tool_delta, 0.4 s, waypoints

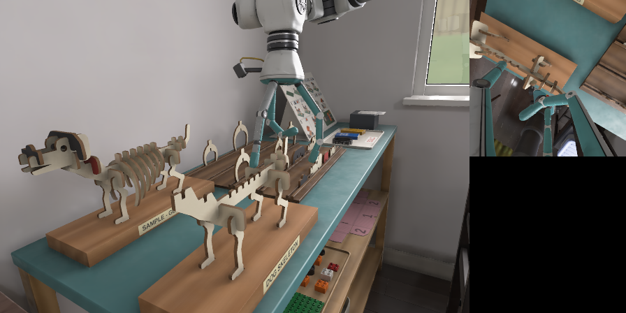R 82 189 604, -5 99 -16, 55 16 82, 127, tips 0 -103 197, -39 -22 140, -54 31 200. Base. Camera 342, -1 29 96, 100 5 0

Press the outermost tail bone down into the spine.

R498490530528495502499t500500499i501500486m500499500 B500500500
